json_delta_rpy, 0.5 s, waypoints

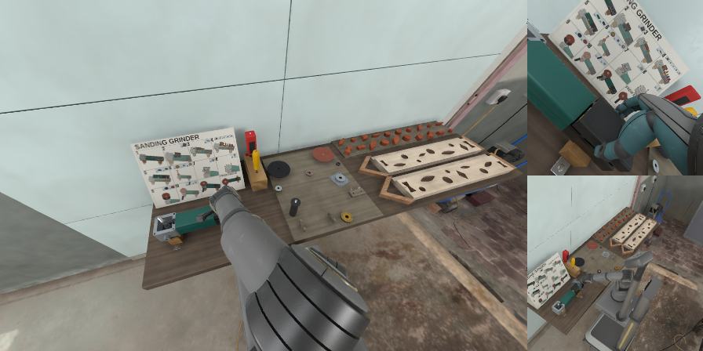R 371 182 107, -2 0 -100, 100 3 -2, 54, tips 12 7 104, 17 73 105, 3 74 105. Base. Camera 14 139 674, 63 -17 -76, -27 -96 0

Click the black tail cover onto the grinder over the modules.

{"arm": {"position": {"x": 0.4, "y": 1.6, "z": -6.9}, "grip": 0.49, "thumb": {"thumb_x": 1.8, "thumb_y": 34.9, "thumb_z": -8.5}, "index": {"index_x": -0.2, "index_y": -23.4, "index_z": -3.0}, "middle": {"middle_x": 0.6, "middle_y": -12.9, "middle_z": -2.2}}, "base": {"forward": -0.1, "left": 0.1, "turn_left": 0.0}}
